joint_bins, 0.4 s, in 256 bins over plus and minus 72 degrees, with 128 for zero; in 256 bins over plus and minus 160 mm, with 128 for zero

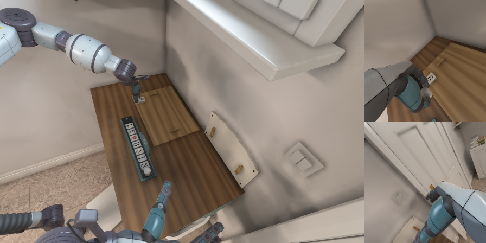R joints 64 53 -18 141 23 -95 131, 679 -274 423, 80 46 -40, 46 -88 -10, 119, tips 21 -14 152, 30 130 154, 6 130 155. L joints 127 62 -114 102 67 -84 119, 715 445 107, -4 -20 -98, -24 -95 20, 24, tips 21 -37 152, 34 -81 155, 9 -82 154. Torso joints 431. Base. Camera 590 -336 855, 32 54 -78, 91 -41 9

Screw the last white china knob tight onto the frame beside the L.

127 128 128 128 128 128 128 255 128 128 128 128 128 128 128 128 128 125 126 130 142 139 112 177 21 128 128 128 128 128 128 128 128 128 130 128 128 128
